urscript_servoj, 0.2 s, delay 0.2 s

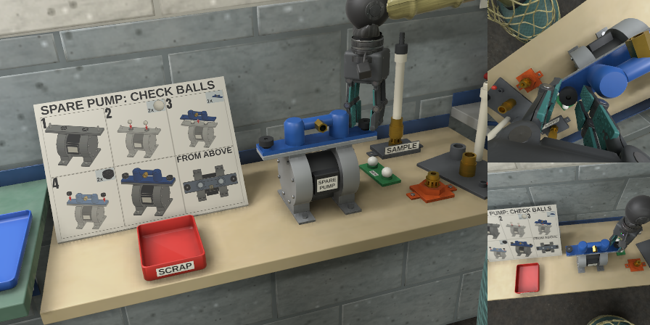R joints 120 23 78 109 116 82 -51, 609 72 986, -1 0 -100, 74 67 -1, 37. Torso joints 485. Camera -312 551 1406, 87 -19 -45, -25 -96 -8
servoj([2.0914, 0.4039, 1.3529, 1.9001, 2.0301, 1.4303, -0.8929])
rq_move(172)
set_torso([0.485])

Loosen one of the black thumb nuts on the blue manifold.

servoj([2.1910, 0.3807, 1.2398, 1.9000, 2.1044, 1.3397, -0.0983])
set_torso([0.484])
